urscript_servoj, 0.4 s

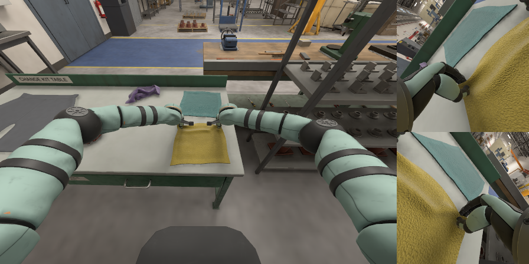R joints 78 35 -82 70 64 -62 86, 642 -110 216, 0 0 -100, 100 0 0, 6, tips 15 37 100, 17 52 103, 4 59 103. L joints 86 33 -96 68 68 -55 90, 641 94 215, 0 0 -100, -100 0 0, 7, tips 14 -36 99, 17 -51 102, 4 -59 103. Torso joints 245. Base. Head 0 42. Camera 140 0 751, 65 0 -76, 0 -100 0
servoj([1.3641, 0.6149, -1.4394, 1.2206, 1.1086, -1.0791, 1.4944]) # right
rq_move(237) # right
set_thumb([0.015, 0.037, 0.100]) # right
set_index([0.017, 0.052, 0.103]) # right
set_middle([0.004, 0.059, 0.103]) # right
servoj([1.5015, 0.5777, -1.6743, 1.1935, 1.1945, -0.9565, 1.5789]) # left
rq_move(233) # left
set_thumb([0.014, -0.036, 0.099]) # left
set_index([0.017, -0.051, 0.102]) # left
set_middle([0.004, -0.059, 0.103]) # left
set_torso([0.245])
set_base([0.000, 0.000, 0.0000])
set_head([0.0011, 0.7313])

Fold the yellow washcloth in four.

servoj([1.3620, 0.6080, -1.4403, 1.2034, 1.1132, -1.0721, 1.4820]) # right
rq_move(217) # right
set_thumb([0.013, 0.031, 0.103]) # right
set_index([0.018, 0.052, 0.104]) # right
set_middle([0.004, 0.060, 0.104]) # right
servoj([1.4991, 0.5706, -1.6730, 1.1774, 1.1919, -0.9497, 1.5712]) # left
rq_move(223) # left
set_thumb([0.014, -0.030, 0.103]) # left
set_index([0.017, -0.051, 0.103]) # left
set_middle([0.004, -0.055, 0.104]) # left
set_head([-0.0016, 0.7314])
